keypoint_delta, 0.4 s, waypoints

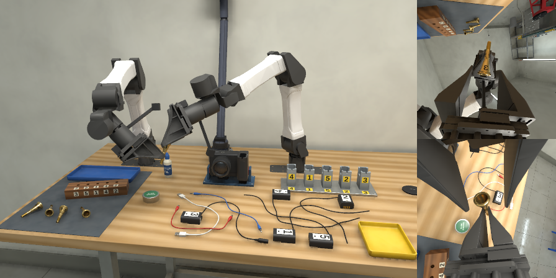R -151 371 981, 66 75 -11, 27 -37 -89, 8. L -138 340 993, -88 33 -33, 20 -38 -90, 56. Camera 541, -1 31 95, 100 3 0

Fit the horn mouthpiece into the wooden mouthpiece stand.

R500500500503497492498502505 L498501500493512529506488474
